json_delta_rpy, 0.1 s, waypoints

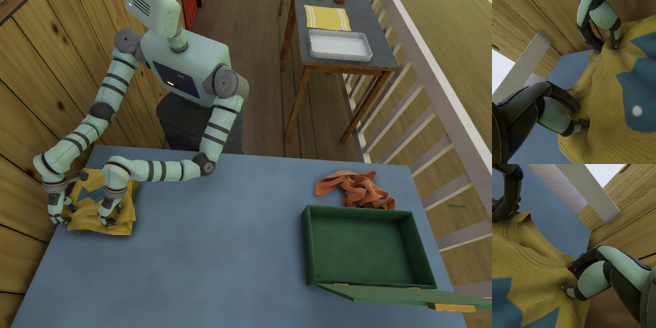R 721 -46 859, 0 0 -100, 95 31 0, 20, tips 13 25 103, 17 58 105, 4 57 105. L 649 87 859, -1 -1 -100, -100 -1 1, 19, tips 13 -24 104, 18 -56 105, 4 -57 105. Base. Camera 719 592 1697, -49 -21 -85, -47 88 5

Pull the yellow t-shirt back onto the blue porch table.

{"right": {"position": {"x": 0.4, "y": 0.2, "z": -2.0}, "rotation": {"roll": 0.1, "pitch": 0.1, "yaw": -0.6}, "grip": 0.42, "thumb": {"thumb_x": -1.1, "thumb_y": -11.5, "thumb_z": 1.5}, "index": {"index_x": 0.0, "index_y": 1.0, "index_z": -0.2}, "middle": {"middle_x": 0.0, "middle_y": 4.2, "middle_z": 0.8}}, "left": {"position": {"x": 0.9, "y": 0.2, "z": -1.3}, "rotation": {"roll": 0.0, "pitch": 0.1, "yaw": 0.0}, "grip": 0.43, "thumb": {"thumb_x": -1.1, "thumb_y": 9.9, "thumb_z": 1.0}, "index": {"index_x": 0.0, "index_y": -6.9, "index_z": 0.1}, "middle": {"middle_x": -1.0, "middle_y": -6.2, "middle_z": 0.2}}, "base": {"forward": -0.1, "left": -0.5, "turn_left": -0.1}}
